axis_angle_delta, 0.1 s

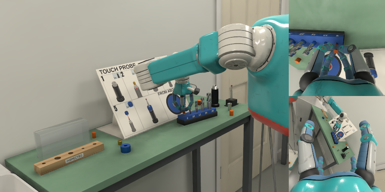R 378 -258 309, 16 97 -17, 97 -19 -14, 126, tips 0 -73 123, 72 0 123, 0 72 123, -72 0 123. L 538 251 68, 14 -6 -99, -90 41 -15, 6, tips 0 8 122, 11 0 122, 0 -12 123, -9 0 122. Base. Camera -744 698 493, 94 -21 -26, -23 -97 -6

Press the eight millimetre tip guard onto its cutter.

right position: 0.0 0.0 0.0
left position: 0.0 0.0 -0.1; rotation: 0.43 0.90 0.09 0.1; gripper: 0.0; thumb: 0.1 -1.5 -1.0; index: -2.8 -0.2 -2.2; middle: 0.2 2.8 -2.1; ring: 2.4 -0.2 -1.7
base: 0.0 0.0 0.0
